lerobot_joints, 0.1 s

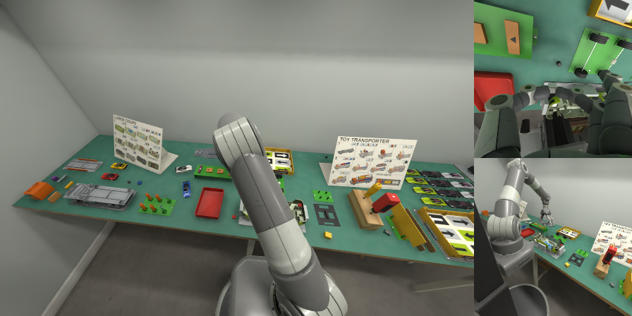R joints -41 45 -29 83 -12 87 70, 585 176 130, -23 -20 -95, 11 -98 18, 9, tips 0 -17 158, 30 95 176, 0 14 160, -30 94 177. Torso joints 739. Base. Camera 21 163 811, 70 5 -71, 8 -100 0
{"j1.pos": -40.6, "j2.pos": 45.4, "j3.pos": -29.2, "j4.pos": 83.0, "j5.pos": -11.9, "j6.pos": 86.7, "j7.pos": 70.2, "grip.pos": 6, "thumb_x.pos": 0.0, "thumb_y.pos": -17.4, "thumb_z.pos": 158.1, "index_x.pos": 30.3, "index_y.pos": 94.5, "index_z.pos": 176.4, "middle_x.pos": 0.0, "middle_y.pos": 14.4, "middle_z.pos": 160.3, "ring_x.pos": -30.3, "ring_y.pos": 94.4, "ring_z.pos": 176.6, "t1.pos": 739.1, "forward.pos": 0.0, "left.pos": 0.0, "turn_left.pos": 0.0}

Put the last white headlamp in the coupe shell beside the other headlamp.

{"j1.pos": -42.7, "j2.pos": 42.6, "j3.pos": -33.1, "j4.pos": 90.6, "j5.pos": -5.5, "j6.pos": 87.0, "j7.pos": 85.2, "grip.pos": 0, "thumb_x.pos": 0.0, "thumb_y.pos": -12.6, "thumb_z.pos": 155.3, "index_x.pos": 30.3, "index_y.pos": 94.3, "index_z.pos": 176.6, "middle_x.pos": 0.0, "middle_y.pos": 7.5, "middle_z.pos": 156.9, "ring_x.pos": -30.3, "ring_y.pos": 94.4, "ring_z.pos": 176.7, "t1.pos": 739.1, "forward.pos": 0.1, "left.pos": 0.0, "turn_left.pos": 0.0}
